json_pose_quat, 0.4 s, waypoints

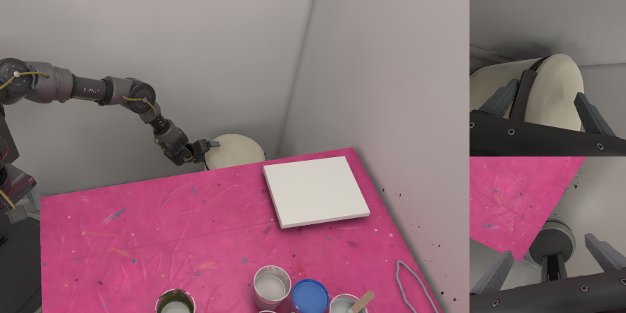R 450 -71 1047, 0 0 -100, 0 -100 0, 110. L 390 780 392, 18 80 -58, 58 39 72, 86. Camera 993 -306 1858, -26 58 -77, 86 50 8
{"right": {"position": [0.450, -0.071, 1.047], "rotation": [0.001, 1.000, 0.000, 0.000], "gripper": 0.110}, "left": {"position": [0.390, 0.780, 0.392], "rotation": [0.062, -0.313, -0.831, -0.456], "gripper": 0.086}}

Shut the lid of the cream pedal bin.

{"left": {"position": [0.389, 0.779, 0.383], "rotation": [0.062, -0.312, -0.831, -0.457]}}
